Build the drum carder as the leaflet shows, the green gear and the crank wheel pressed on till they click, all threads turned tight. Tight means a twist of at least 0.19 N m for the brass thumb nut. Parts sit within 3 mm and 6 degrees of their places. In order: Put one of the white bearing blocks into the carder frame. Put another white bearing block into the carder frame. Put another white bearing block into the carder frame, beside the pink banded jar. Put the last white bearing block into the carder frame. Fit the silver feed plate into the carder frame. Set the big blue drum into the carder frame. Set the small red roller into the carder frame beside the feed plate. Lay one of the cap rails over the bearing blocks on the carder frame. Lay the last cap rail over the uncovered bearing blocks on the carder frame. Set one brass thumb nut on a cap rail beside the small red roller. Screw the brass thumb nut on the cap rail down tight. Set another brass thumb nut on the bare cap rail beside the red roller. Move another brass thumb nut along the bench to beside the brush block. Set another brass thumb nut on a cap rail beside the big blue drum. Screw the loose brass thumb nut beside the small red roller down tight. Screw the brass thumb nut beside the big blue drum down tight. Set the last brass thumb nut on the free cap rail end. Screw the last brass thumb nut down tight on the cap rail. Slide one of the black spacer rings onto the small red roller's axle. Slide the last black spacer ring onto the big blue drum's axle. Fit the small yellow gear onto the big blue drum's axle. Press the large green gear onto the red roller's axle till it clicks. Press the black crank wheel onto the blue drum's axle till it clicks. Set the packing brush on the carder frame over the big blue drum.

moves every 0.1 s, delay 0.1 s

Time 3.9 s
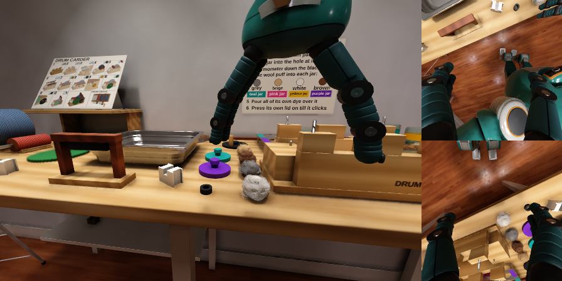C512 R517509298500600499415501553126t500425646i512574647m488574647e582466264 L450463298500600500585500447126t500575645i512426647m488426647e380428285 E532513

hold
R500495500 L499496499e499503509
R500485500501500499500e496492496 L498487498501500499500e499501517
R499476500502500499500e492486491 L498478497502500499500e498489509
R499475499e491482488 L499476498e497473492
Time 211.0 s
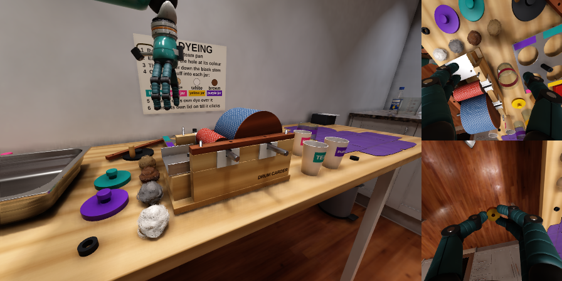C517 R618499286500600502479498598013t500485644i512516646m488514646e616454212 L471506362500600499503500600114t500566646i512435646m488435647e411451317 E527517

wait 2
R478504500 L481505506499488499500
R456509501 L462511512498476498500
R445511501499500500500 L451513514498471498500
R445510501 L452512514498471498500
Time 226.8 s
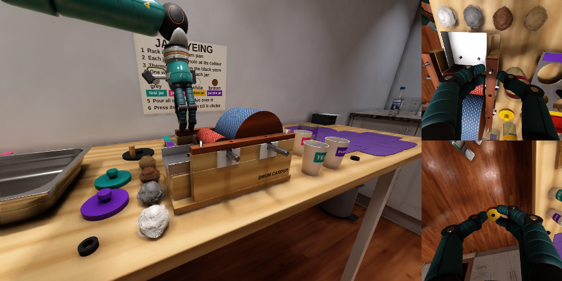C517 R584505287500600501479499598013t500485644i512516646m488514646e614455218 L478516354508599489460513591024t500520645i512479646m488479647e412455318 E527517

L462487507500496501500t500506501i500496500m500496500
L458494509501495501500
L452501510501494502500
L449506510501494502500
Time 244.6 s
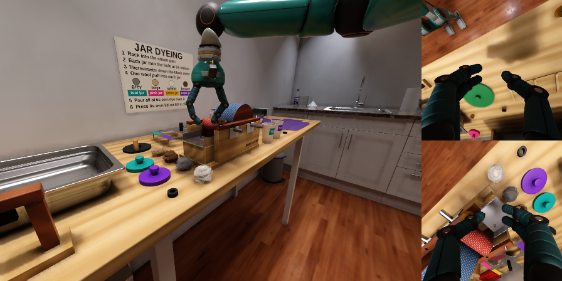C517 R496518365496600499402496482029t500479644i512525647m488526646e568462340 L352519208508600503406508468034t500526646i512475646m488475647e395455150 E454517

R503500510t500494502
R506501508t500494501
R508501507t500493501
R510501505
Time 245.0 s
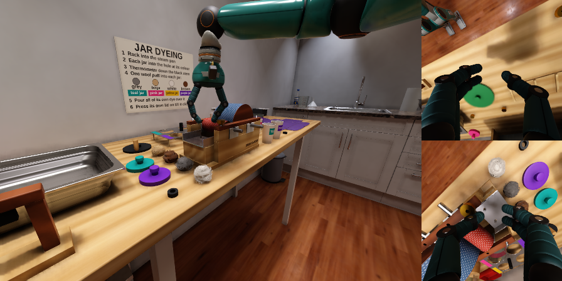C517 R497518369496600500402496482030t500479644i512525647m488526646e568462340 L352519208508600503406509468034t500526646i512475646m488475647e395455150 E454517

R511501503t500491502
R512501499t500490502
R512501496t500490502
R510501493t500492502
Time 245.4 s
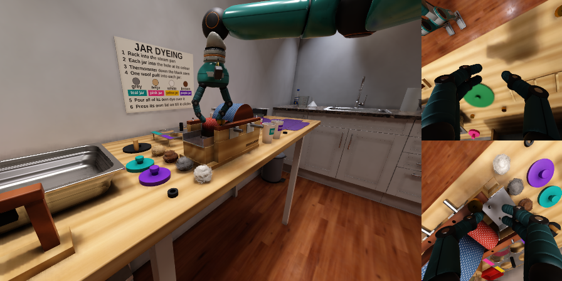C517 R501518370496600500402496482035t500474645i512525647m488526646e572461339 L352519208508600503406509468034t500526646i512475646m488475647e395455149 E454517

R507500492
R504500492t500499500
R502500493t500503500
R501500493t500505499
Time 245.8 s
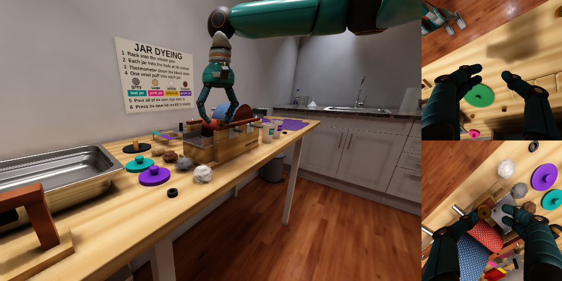C517 R503518367497600500402497482041t500468647i512525647m488526646e575461338 L352519208508600503406508468034t500526646i512475646m488475647e395455150 E454517

R500500492t500506499
R498500491t500507499e501496499
R496500492t500507499
R494499493t500507499
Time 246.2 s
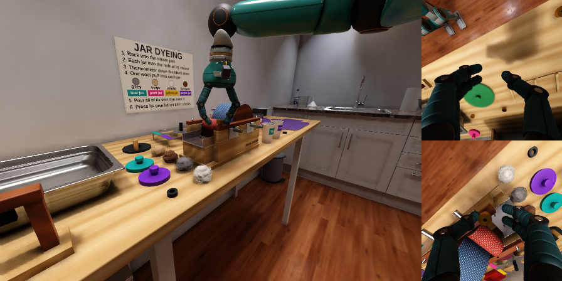C517 R503518364497600500402497482038t500470646i512525647m488526646e575460338 L352519208508600503406508468034t500526646i512475646m488475647e395455150 E454517

R492500495t500508498
R490499496
R489499498t500508498
R488499501t500507498
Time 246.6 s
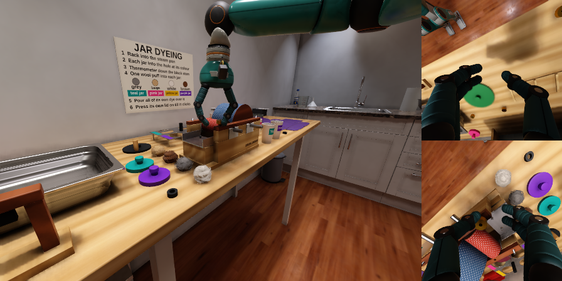C517 R501518362497600499402497483035t500473646i512525647m488526646e573460339 L352519208508600503406508468034t500526646i512475646m488475647e395455150 E454517

R490500505
R492500507
R494501508t500499500
R495500509
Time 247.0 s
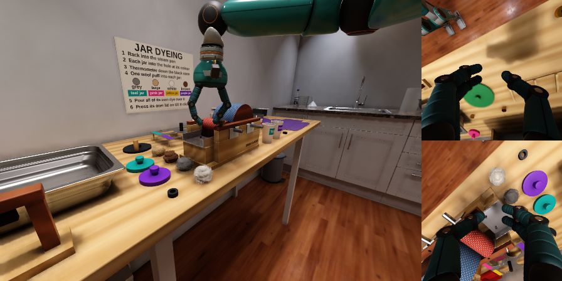C517 R497518363496600500402496482029t500479644i512525647m488526646e569461340 L352519208508600503406508468034t500526646i512475646m488475647e395455150 E454517

R497500510t500497501
R500500510t500496502
R503500510t500495502
R506500509
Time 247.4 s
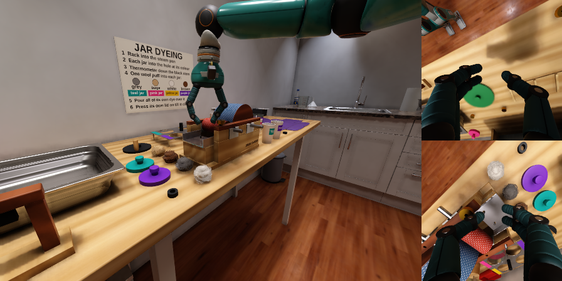C517 R496518368496600500402496482030t500479645i512525647m488526646e568462340 L352519208508600503406508468034t500526646i512475646m488475647e395455150 E454517

R508501507t500494501
R510501505t500493501
R512501502t500492502
R512501499t500490502
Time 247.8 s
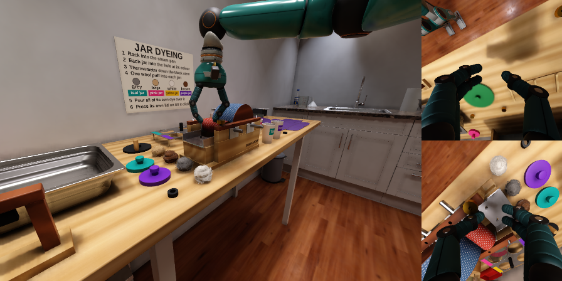C517 R499518370496600500402496482030t500478644i512525647m488526646e570461339 L352519208508600503406509468034t500526646i512475646m488475647e396455149 E454517

R511501496t500490502
R510502493t500491502
R509501491t500495501
R511500492
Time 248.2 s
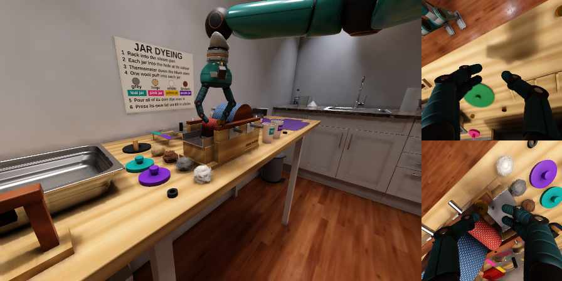C517 R503518369496600500402496482040t500468647i512525647m488526646e573461338 L352519208508600503406508468034t500526646i512475646m488475647e395455150 E454517

R513500495t500502499
R509501498t500505499
Rt500505499
R500500500
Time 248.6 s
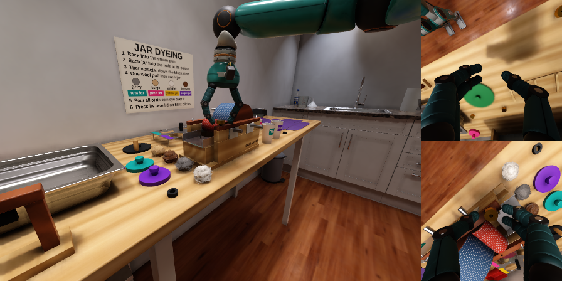C517 R506518367496600500402496482037t500472646i512525647m488526646e577460337 L352519208508600503406508468034t500526646i512475646m488475647e395455150 E454517

hold
Rt500501500
R495500499
R489500497
R491501495
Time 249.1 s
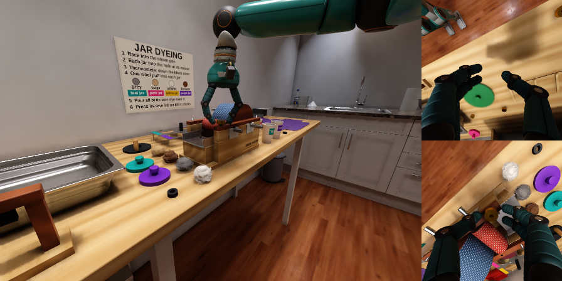C517 R505518367496600500402496482035t500473646i512525647m488526646e575460338 L352519208508600503406508468034t500526646i512475646m488475647e395455150 E454517

R496500493
R497500492t500504499
R496501491t500505499
R494501492t500506499
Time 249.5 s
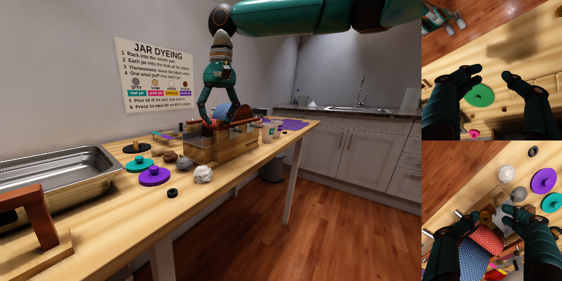C517 R503518365497600500402497482038t500470646i512525647m488526646e575460338 L352519208508600503406508468034t500526646i512475646m488475647e395455150 E454517

R492500494
R490499496t500507498
R489500497t500508498
R488500500t500509498e491498502
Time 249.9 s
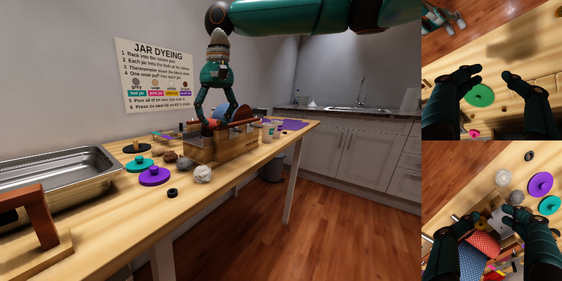C517 R501519362497600499402497483038t500471646i512525647m488526646e573461339 L352519208508600503406508468034t500526646i512475646m488475647e395455150 E454517

R488499504
R491499507
R494501508
R496501509t500498501
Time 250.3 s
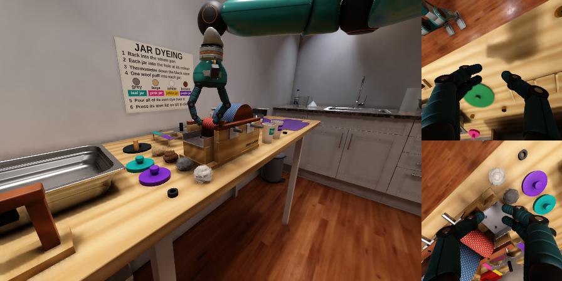C517 R496518364497600500402497482029t500479644i512525647m488526646e569461339 L352519208508600503406508468034t500526646i512475646m488475647e395455150 E454517

R497500510t500496501
R500500510t500494501
R503501510t500494501
R506501509t500494501
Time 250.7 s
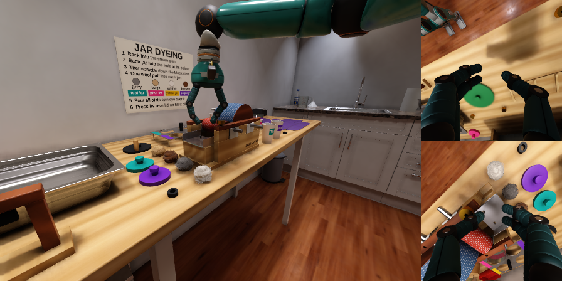C517 R496518367496600500402496482030t500478644i512525647m488526646e568461340 L352519208508600503406508468034t500526646i512475646m488475647e395455150 E454517

R508501507t500493502
R510501505
R512501502t500492502
R512501499t500491502
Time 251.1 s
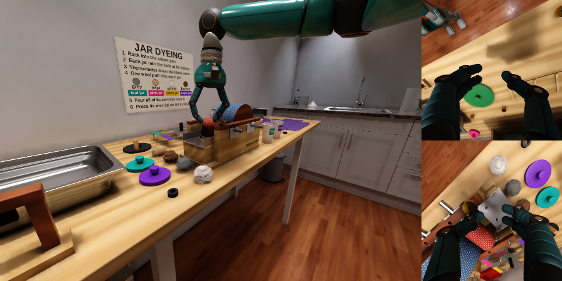C517 R499518370496600500402496482031t500477645i512525647m488526646e570461339 L352519208508600503406509468034t500526646i512475646m488475647e396455149 E454517

R511501496t500491502
R510501493t500492501
R507500492
R504500491t500499500
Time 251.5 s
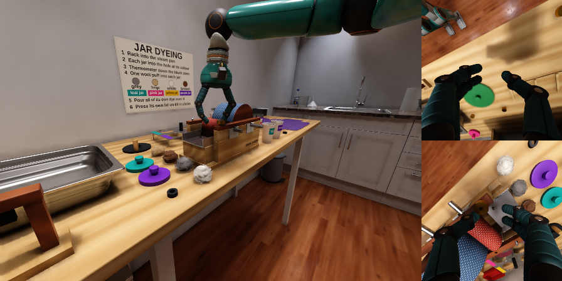C517 R503518369496600500402496482041t500468647i512525647m488526646e573461339 L352519208508600503406508468034t500526646i512475646m488475647e395455150 E454517

R503500492t500503500
R502500493t500505499
R500500492t500507499
R498500492t500507499
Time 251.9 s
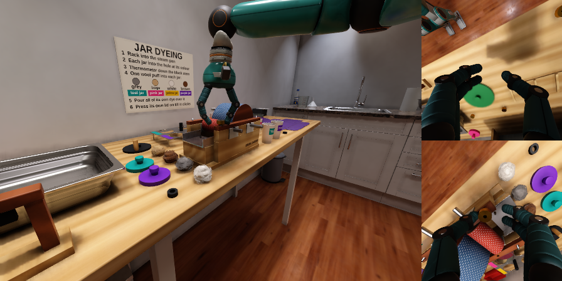C517 R504518366496600500402496482040t500469646i512525647m488526646e575460338 L352519208508600503406508468034t500526646i512475646m488475647e395455149 E454517

R497500492t500507499
R494500493t500507499
R492500495t500507498
R490500496t500507498
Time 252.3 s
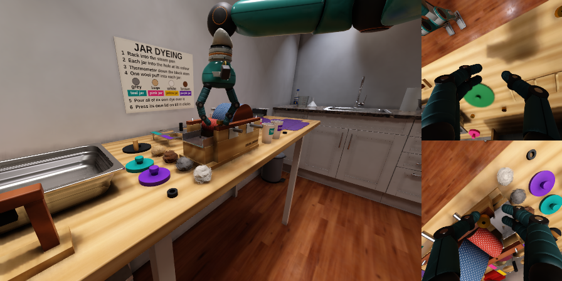C517 R502519363497600500402497482037t500471646i512525647m488526646e575460338 L352519208508600503406508468034t500526646i512475646m488475647e395455150 E454517

R489499498t500508498
R488499501
R489499504
R491500507
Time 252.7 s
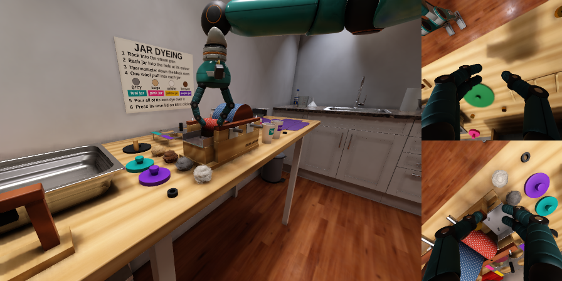C517 R498518362497600500402496482031t500477645i512525647m488526646e571461339 L352519208508600503406508468034t500526646i512475646m488475647e395455150 E454517

R493500509
R496501510t500497501
R498500509t500496501
R500500510t500495501
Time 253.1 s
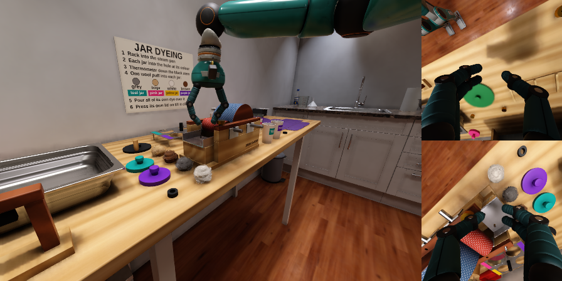C517 R496518365496600499402496482029t500479644i512525647m488526646e568462340 L352519208508600503406508468034t500526646i512475646m488475647e395455150 E454517

R503501511t500494502
R506501509t500494502
R508501507t500493502
R510501504t500493501
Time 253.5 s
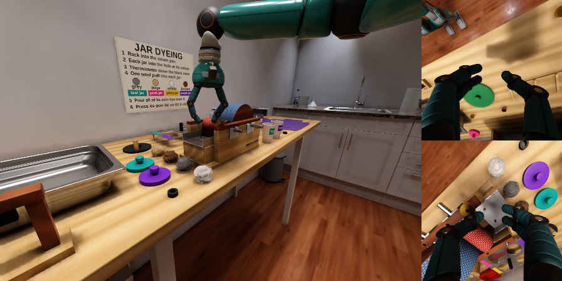C517 R497518369496600500402496482031t500478645i512525647m488526646e568462340 L352519208508600503406509468034t500526646i512475646m488475647e395455150 E454517

R512501502t500492501
R512501499t500491501
R511501496
R509501493t500493501
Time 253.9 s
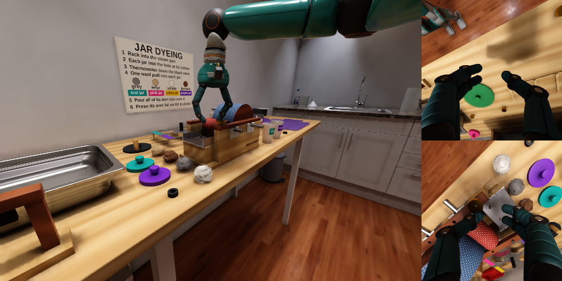C517 R501518370496600500402496482035t500473645i512525647m488526646e572462339 L352519208508600503406509468034t500526646i512475646m488475647e395455149 E454517

R507500492
R504499491
R504500493t500502500
R507500497t500504500
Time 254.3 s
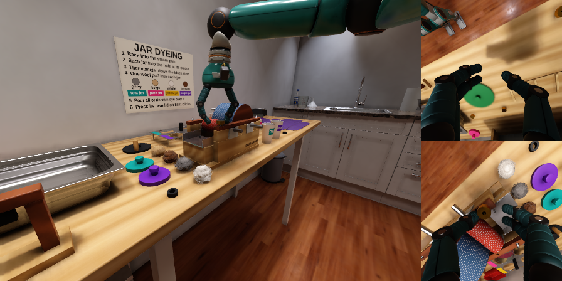C517 R504518367496600500402497482041t500468646i512525647m488526646e575461338 L352519208508600503406508468034t500526646i512475646m488475647e395455150 E454517

R510500500t500505500
R508499501
Rt500503500
hold
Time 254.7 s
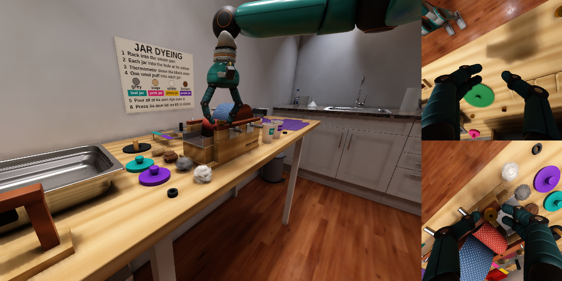C517 R506518367496600500402496482036t500472646i512525647m488526646e577460337 L352519208508600503406508468034t500526646i512475646m488475647e395455150 E454517

hold
R494500499
R490500498e491498502
R492500496
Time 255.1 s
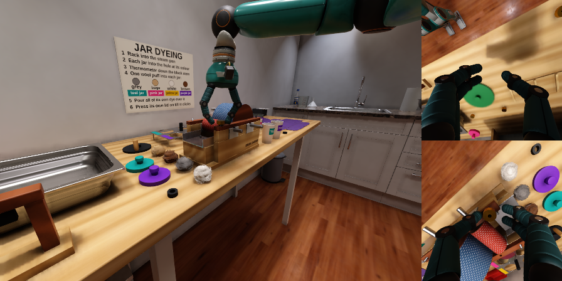C517 R504518367497600500402497482037t500471647i512525647m488526646e575460338 L352519208508600503406508468034t500526646i512475646m488475647e395455150 E454517

R496500493t500502499
R497501491
R495500491t500505498
R493500493t500505498
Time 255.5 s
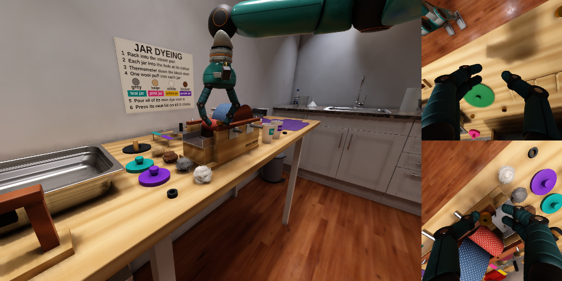C517 R503519363497600500402497482038t500471646i512525647m488526646e575460338 L352519208508600503406508468034t500526646i512475646m488475647e395455150 E454517

R492500495t500506498
R490499496
R489499498t500507499
R488499501t500508499
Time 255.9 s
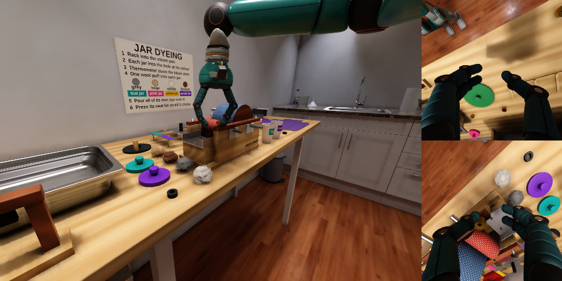C517 R500519362497600499402497483037t500472645i512525647m488526646e573460339 L352519208508600503406508468034t500526646i512475646m488475647e395455150 E454517

R489499504t500507499
R490500507
R493501509
R496500510t500499500
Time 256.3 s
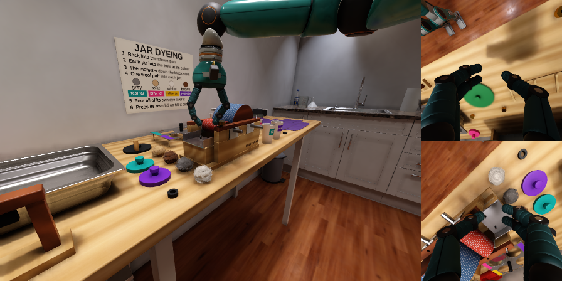C517 R496519364497600500402497482029t500479644i512525647m488526646e569461339 L352519208508600503406508468034t500526646i512475646m488475647e395455150 E454517

R498500509t500498500
R500500509t500497501
R503500510t500496501
R505500509t500495501
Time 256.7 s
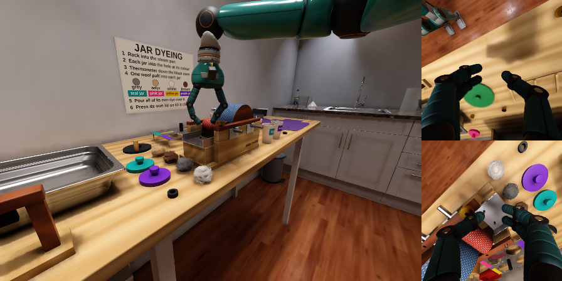C517 R496519368496600500402496482030t500478644i512525647m488526646e568462340 L352519208508600503406508468034t500526646i512475646m488475647e395455150 E454517

R508500507t500494501
R510501504
R511501502t500492502
R511501499t500491502
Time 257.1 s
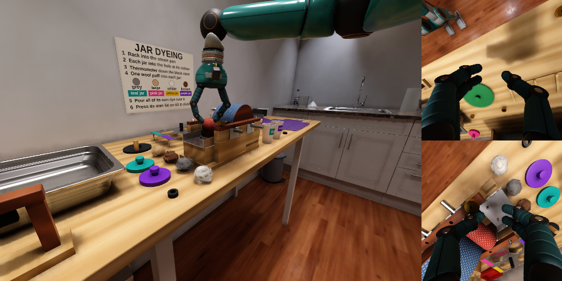C517 R499518370496600500402496482029t500479644i512525647m488526646e570462339 L352519208508600503406509468034t500526646i512475646m488475647e396455149 E454517

R511501496t500490503
R510501494t500490502
R508501491
R505500490
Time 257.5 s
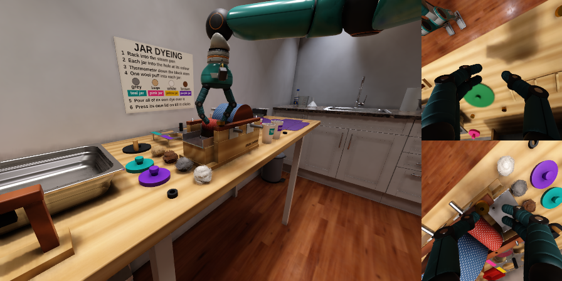C517 R503519369497600500402497482040t500468646i512525647m488526646e573461338 L352519208508600503406508468034t500526646i512475646m488475647e395455150 E454517

R504500492t500501500
R507500497t500502500
R510500501t500504500
R508500501t500505499
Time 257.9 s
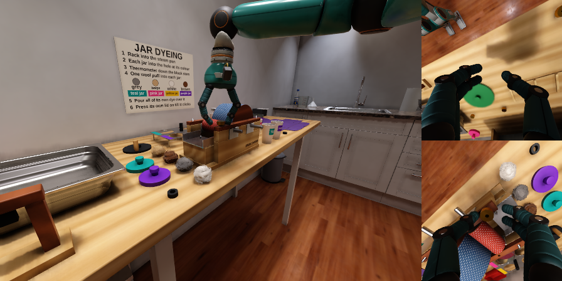C517 R506519367496600500402496482038t500470647i512525647m488526646e577460337 L352519208508600503406508468034t500526646i512475646m488475647e395455150 E454517

hold
R500500500
hold
Rt500503500i500498500m500497501
R501500501t500506499i500495499m500497500
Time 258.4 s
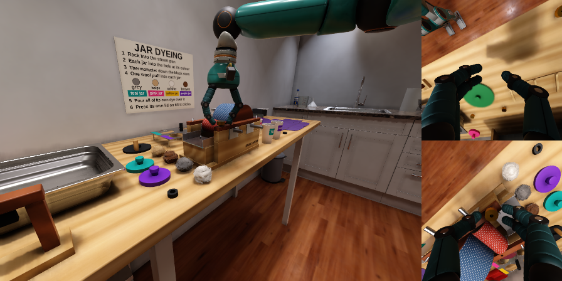C517 R507519367496600500402496482034t500474646i512525647m488525646e577460337 L352519208508600503406508468034t500526646i512475646m488475647e395455150 E454517

R502501501500496500500t500502500i500498500m500498500
R501501501500479500500
R500500501501461500500
R499500501501452500500e497500501
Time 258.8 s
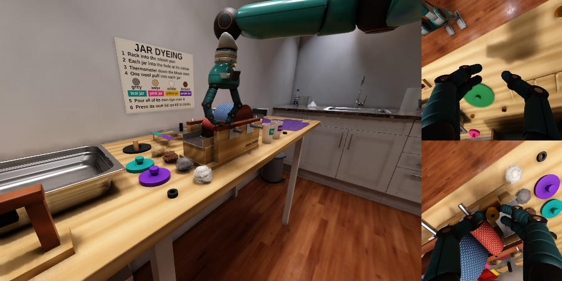C517 R507519368496600499411496454030t500476645i512523647m488523646e577461337 L352519208508600503406508468034t500526646i512475646m488475647e395455150 E454517

R499501500501451499500
R499500500501450499500
R499500501500450500500
R500500501500450500500
